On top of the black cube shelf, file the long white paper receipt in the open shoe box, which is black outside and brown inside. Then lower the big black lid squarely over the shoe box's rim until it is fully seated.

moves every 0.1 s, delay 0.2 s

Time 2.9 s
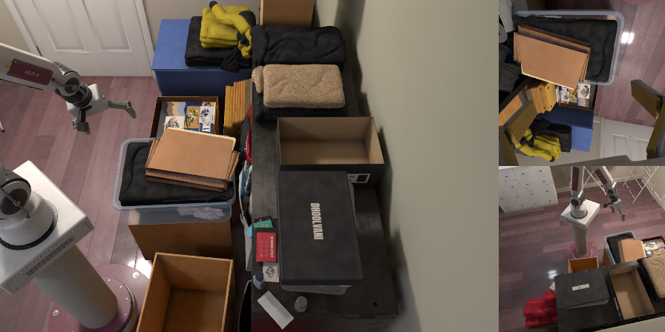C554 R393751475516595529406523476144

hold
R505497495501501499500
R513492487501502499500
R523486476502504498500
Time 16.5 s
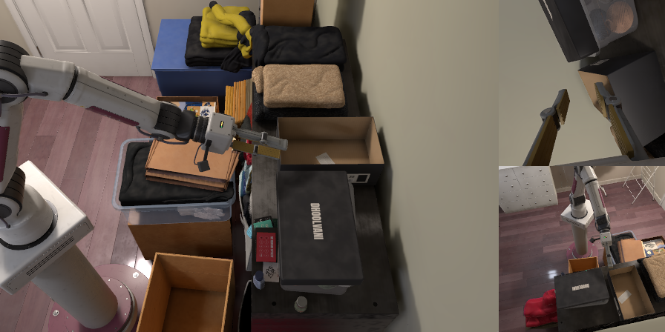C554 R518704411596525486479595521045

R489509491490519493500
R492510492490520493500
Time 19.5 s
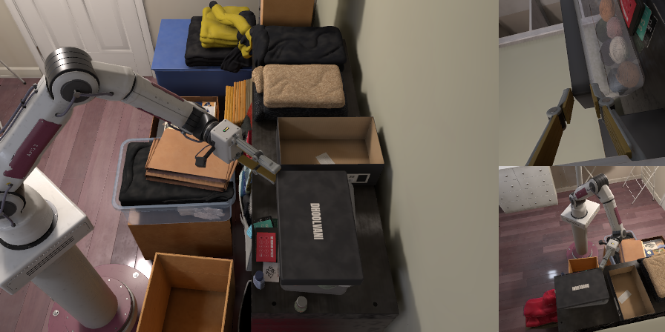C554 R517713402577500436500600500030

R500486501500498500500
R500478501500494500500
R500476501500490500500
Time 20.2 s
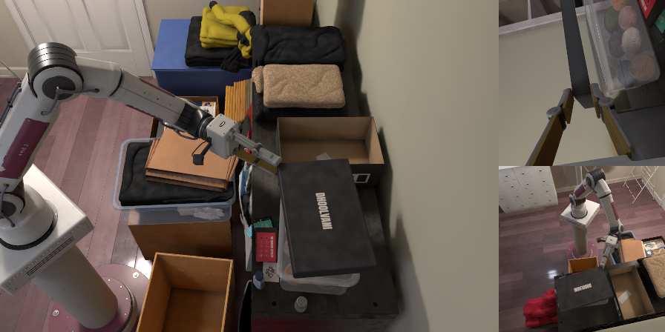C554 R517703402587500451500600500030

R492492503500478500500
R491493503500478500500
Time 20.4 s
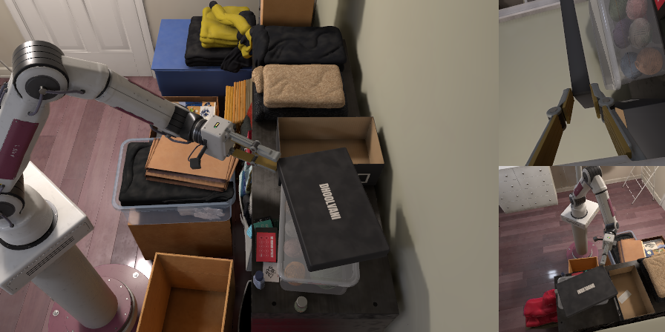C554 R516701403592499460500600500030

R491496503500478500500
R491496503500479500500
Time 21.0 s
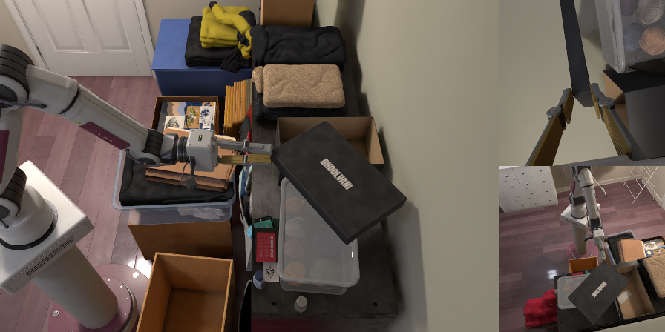C554 R511698405600500503500600500030

R493500504500478500500
R495501503500478500500
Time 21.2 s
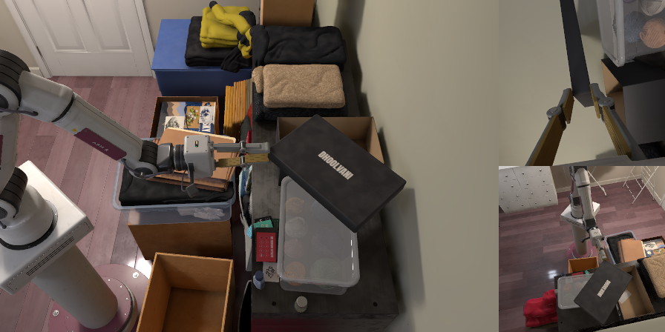C554 R509698405599500517500600500030

R497501503500477499500
R499501503500477499500
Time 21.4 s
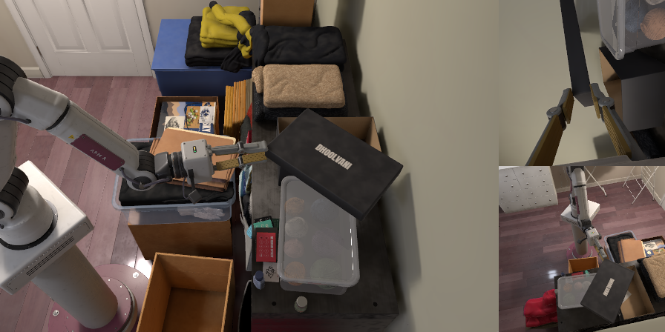C554 R509698406596500527500600500030

R502502503500478499500
R506502504499478500500
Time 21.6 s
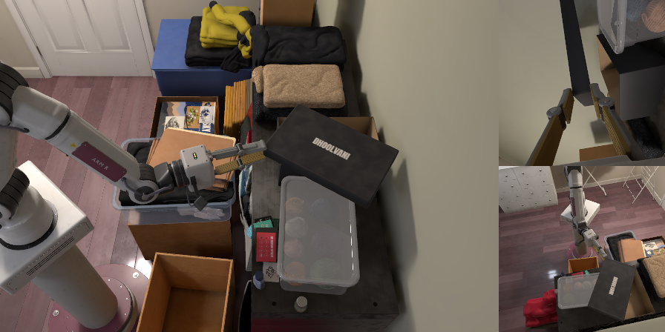C554 R508698406592500540500600500030

R511503503499478500500
R516503502500478500500
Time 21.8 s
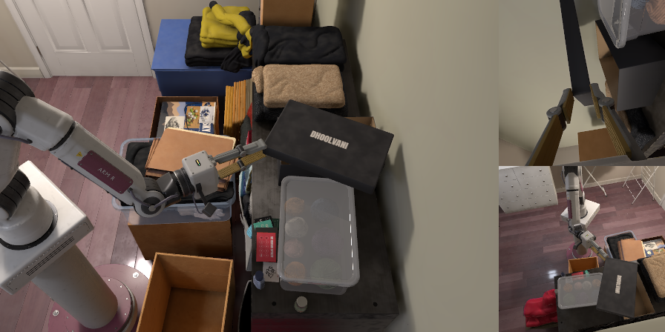C554 R509699407583500555500600500030

R521504502500480499500
R525504501500483499500
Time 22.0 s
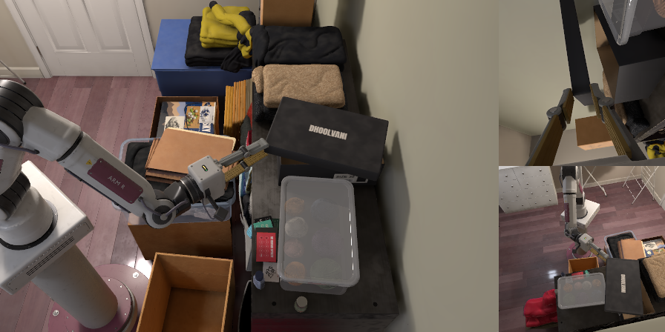C554 R511699407577501564500600499030

R524503501500487499500
R520502500501491500500
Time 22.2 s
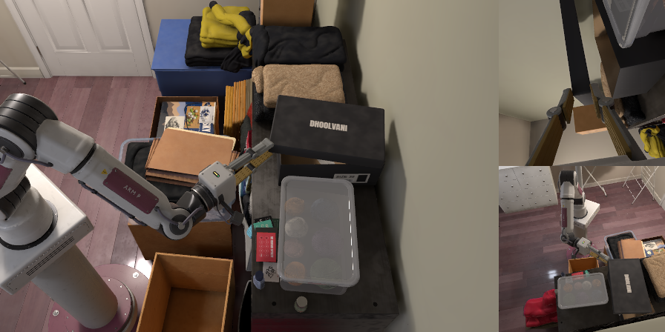C554 R515700408568501573500600499030

R512501501501495500500
R506501500
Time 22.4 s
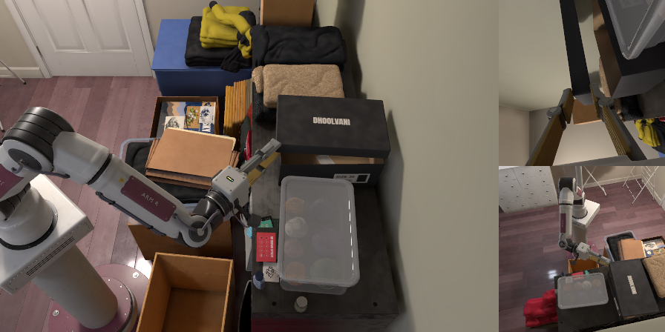C554 R520700408561501579500600499030

hold
R500499500500500499500
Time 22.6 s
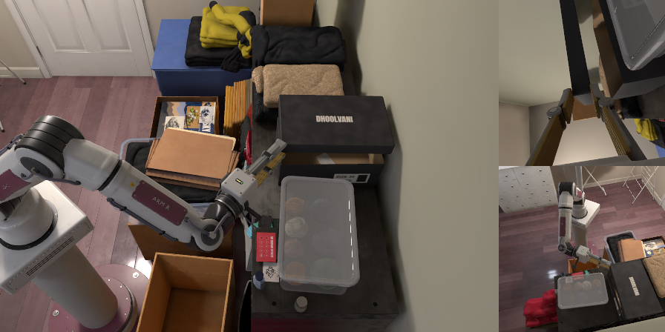C554 R521701408560500580499600500030

R500499500
hold
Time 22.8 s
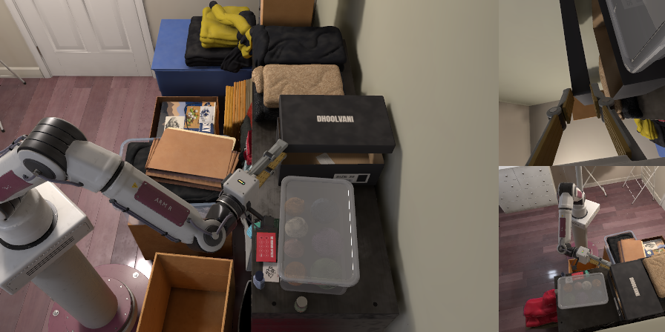C554 R521701408560500580500600500030

R500501500
R501507500499500501500
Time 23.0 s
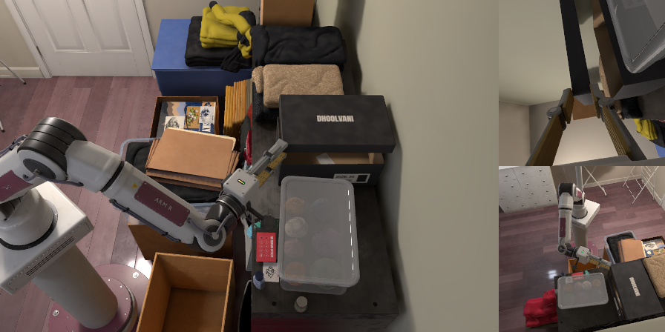C554 R521701408559500580500600500030

R501514500497499503500
R502517500496499503500
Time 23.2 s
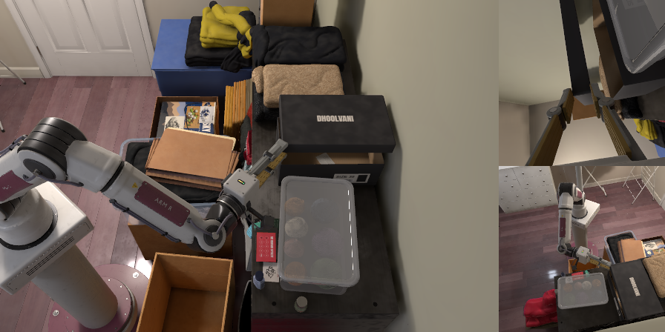C554 R521701408559501580500600499030

R501517500496499503500
R501515500
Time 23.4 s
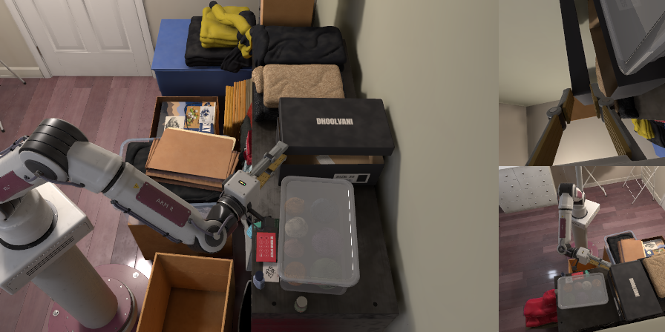C554 R522704408559504581497600497030

R500513500
R498508499
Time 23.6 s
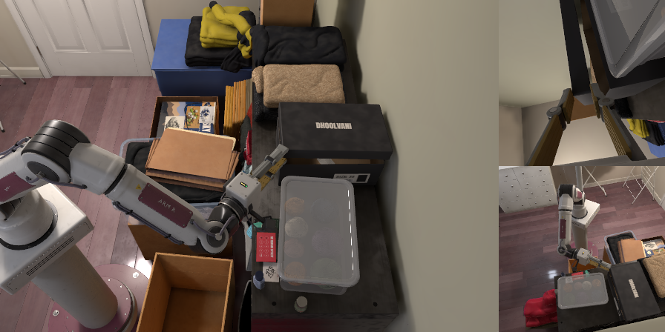C554 R522708408558507581496600495030

R497504497
R496502496
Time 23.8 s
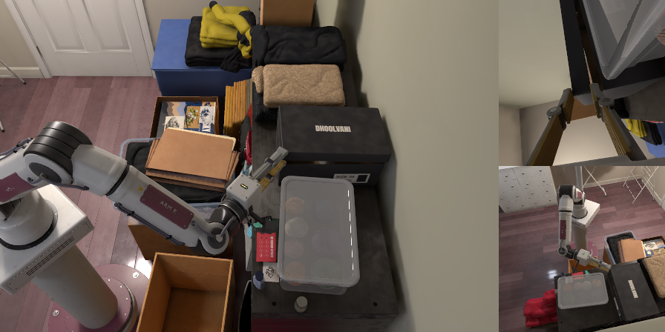C554 R522709408558507581496600495030

R497502496
R498504498
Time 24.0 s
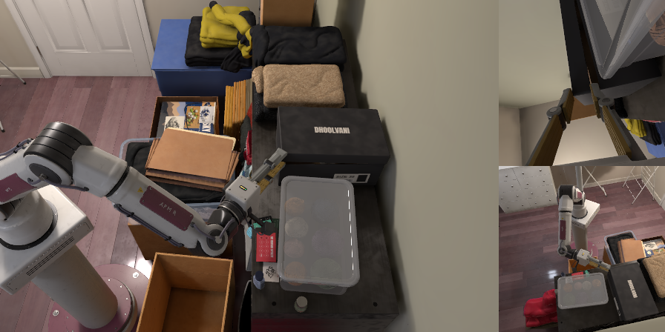C554 R521710407558507581496600495030

R499507499501500499500
R499509500
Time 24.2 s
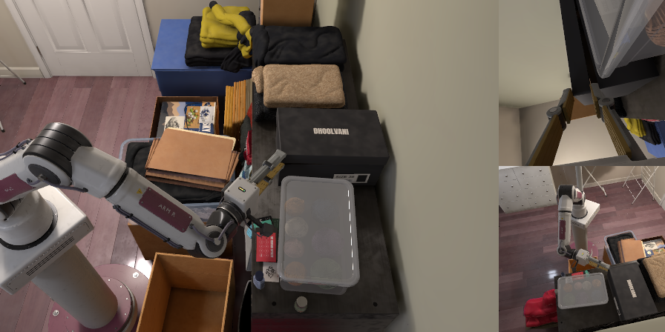C554 R521710406558507581496600495030

R500510500502500498500
R500510500
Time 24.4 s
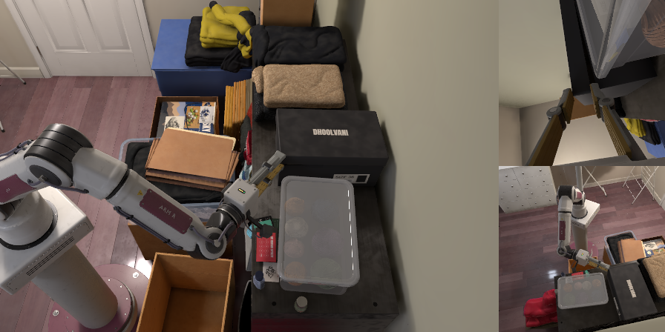C554 R520712406558506581497600496030

R500509500502500499500
R499509499502500499500
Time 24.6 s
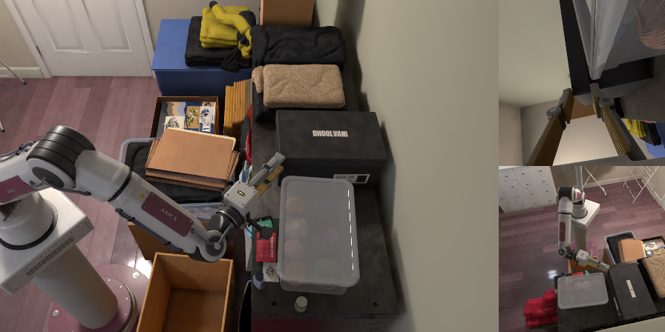C554 R520714406558504581497600496030

R500511499502500499500
R500511500502500498500
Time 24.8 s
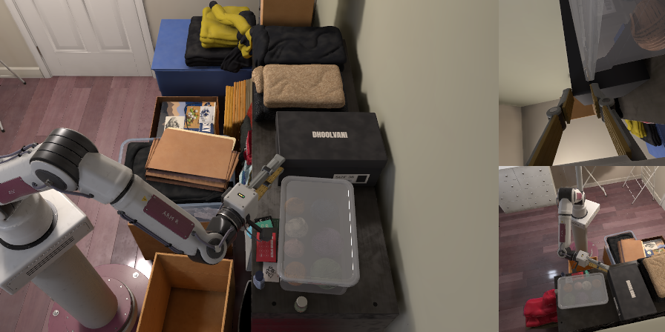C554 R520715406558503581498600497030

R500510500
R500509500501500498500
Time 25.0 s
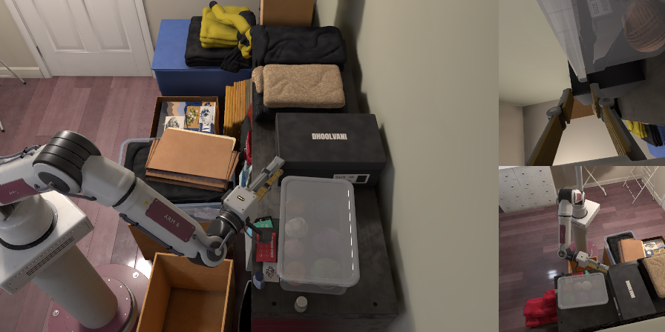C554 R520717406558501581499600499030

R500508500501500499500
R500505500
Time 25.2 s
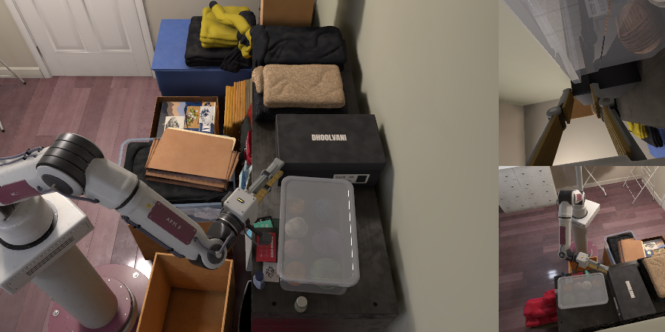C554 R520719406559501581500600499030

hold
hold
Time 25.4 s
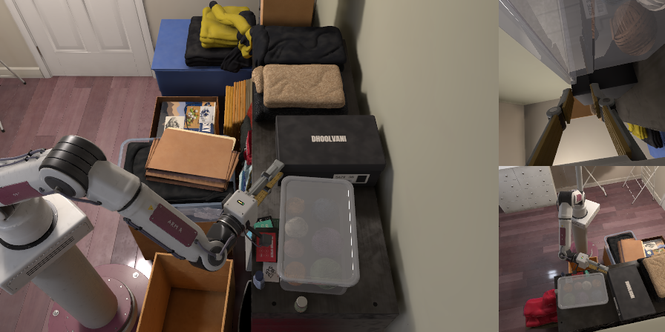C554 R520720406559500581500600500030

hold
R500501500500500500512
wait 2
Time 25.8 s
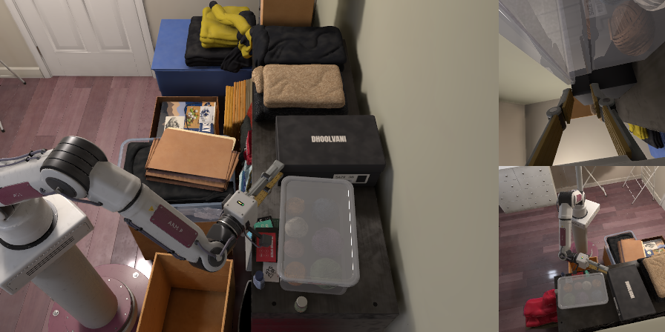C554 R520720406559499581501600500030

hold
hold
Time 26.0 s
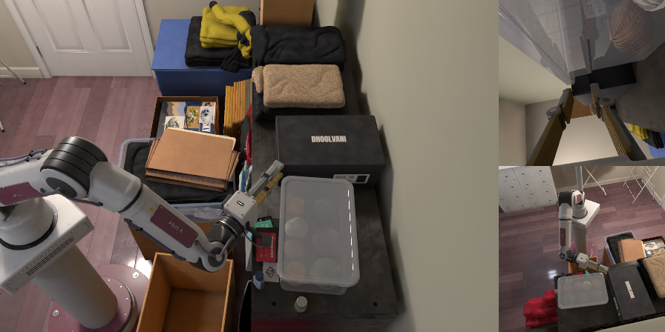C554 R520720406559499581501600500043

hold
hold
hold
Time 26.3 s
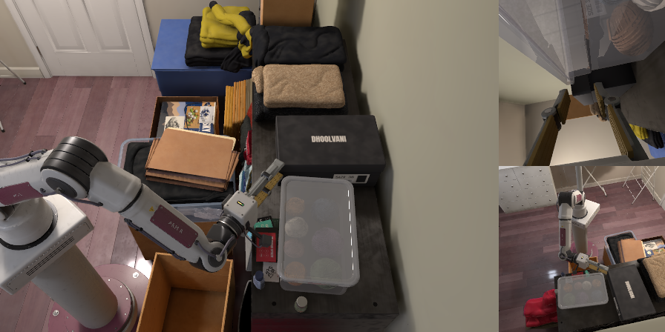C554 R520720406559500581500600500042

R494483493499503500500
R490467486498508499497
R491461486496514500497
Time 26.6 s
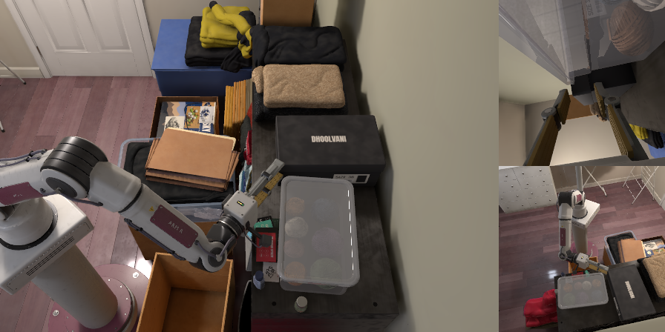C554 R519717405560500580501600500042

R499469493494518502484
R508475502493520504500
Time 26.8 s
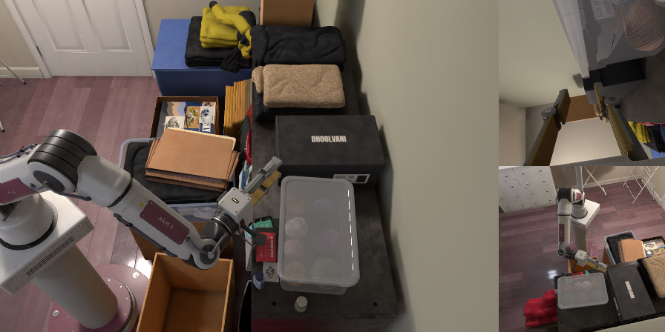C554 R518710402567502574501600497042

R515479509492521505467
R525484518492521505500
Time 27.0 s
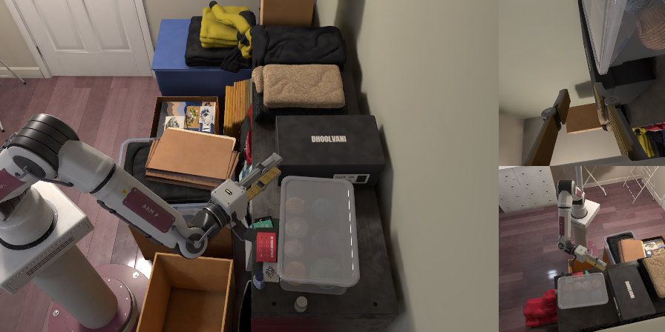C554 R519707402574505567499600494035

R534488525492521506488
R543495533493520507500
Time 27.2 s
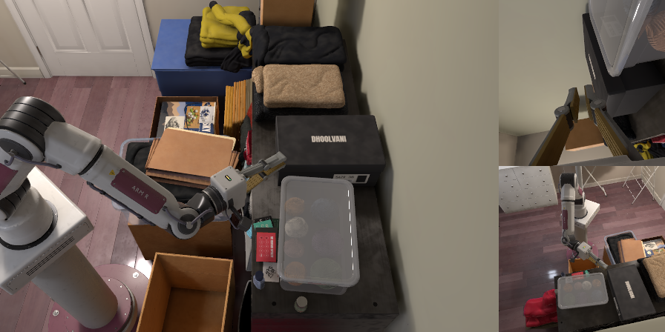C554 R524703406583512554493599488005

R548500539494520509500
R550508542496519511500
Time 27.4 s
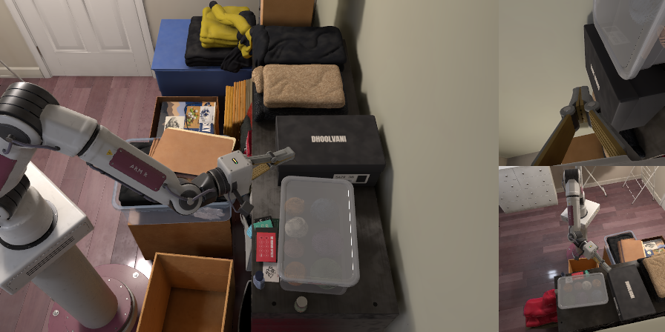C554 R530702410587516546489598486000

R549512542498518513500
R543516537500516514500
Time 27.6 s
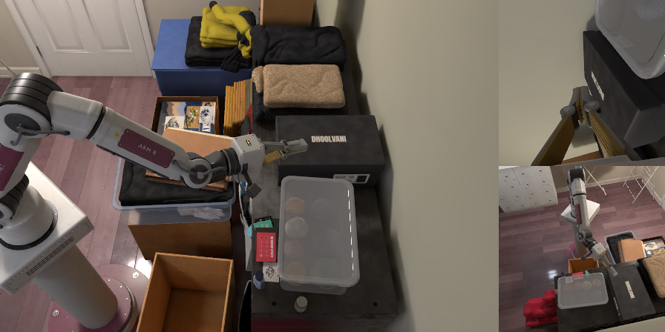C554 R539703417591523535481597485000

R535517531501514513500
R525517522502510511500
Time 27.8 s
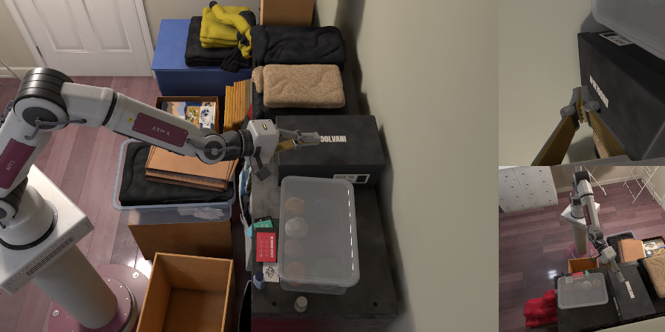C554 R547705424592531526471595487000

R518515515502506508500
R511512507501503504500
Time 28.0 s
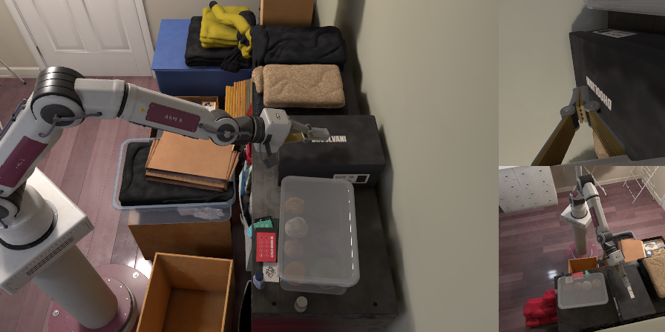C554 R552708429591538519464593490000

R506510503
R502510500
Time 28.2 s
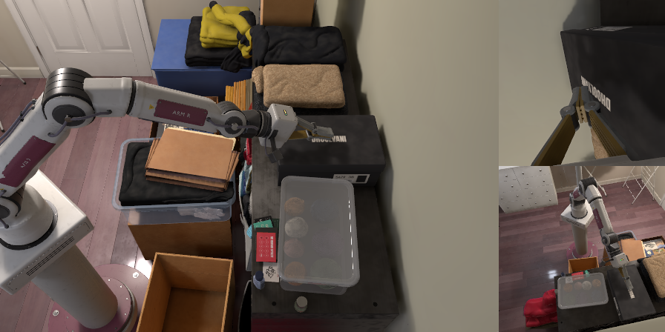C554 R554711431590541518460591492000

R501509500
R500509500
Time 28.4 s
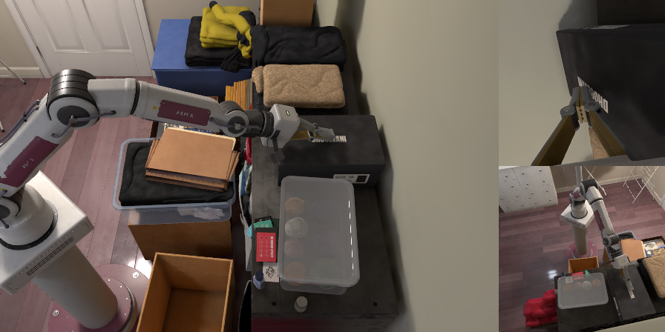C554 R555713431590541518460591492000

R500511500
hold
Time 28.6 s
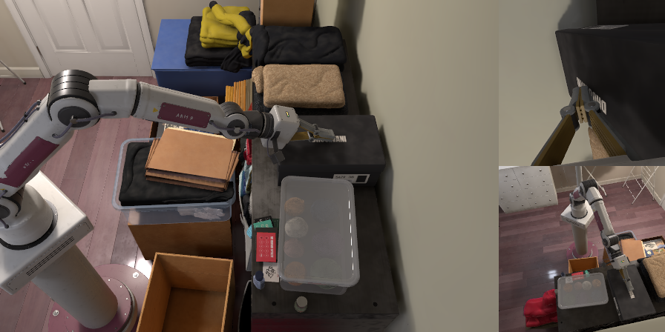C554 R555713431590540518461592492000

R500511500
hold
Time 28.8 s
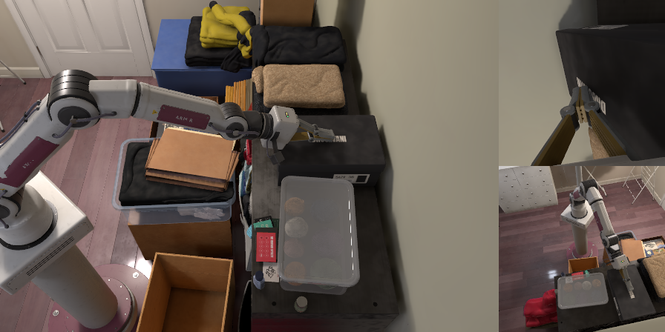C554 R555713431590539518462592492000

hold
hold
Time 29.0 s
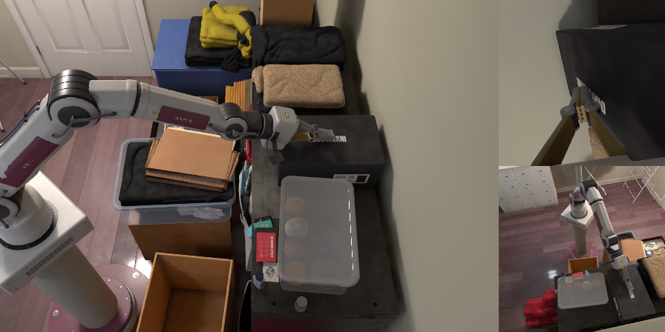C554 R555713431590539518462592492000

R499496499
R496481499500500501521
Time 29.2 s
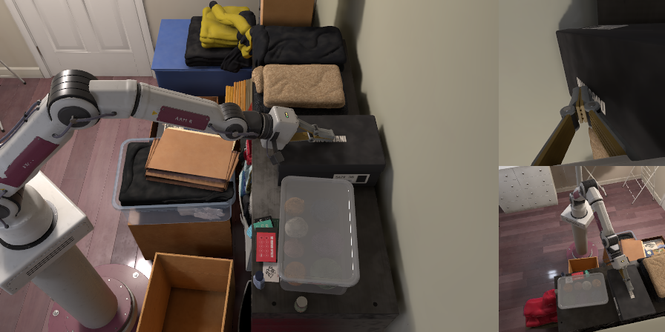C554 R555713431590539518462592492000

R484465496500500499500
R471455494501500497540
